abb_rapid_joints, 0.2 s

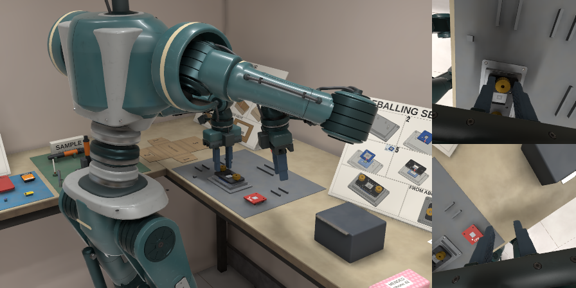R joints 51 73 -73 142 -120 89 106, 285 -266 133, 10 -9 -99, -60 -80 1, 33. L joints 42 15 -68 100 -135 101 146, 367 13 44, 0 -1 -100, 96 -26 0, 30. Torso joints 478. Base. Camera -632 -934 638, 67 65 -35, 69 -72 -2
T_ROB_R: MoveAbsJ [50.7,72.8,-72.7,142.4,-120.1,89.1,105.5], vmax, fine, tool0;
T_ROB_R: g_MoveTo 32.8;
T_ROB_L: MoveAbsJ [41.6,15.1,-68.1,100.2,-135.0,100.5,145.8], vmax, fine, tool0;
T_ROB_L: g_MoveTo 29.8;
Set_torso [477.6];
Set_base [0.0,0.0,0.0];

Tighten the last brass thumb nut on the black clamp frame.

T_ROB_L: MoveAbsJ [41.4,15.1,-68.1,100.1,-135.3,100.5,146.5], vmax, fine, tool0;
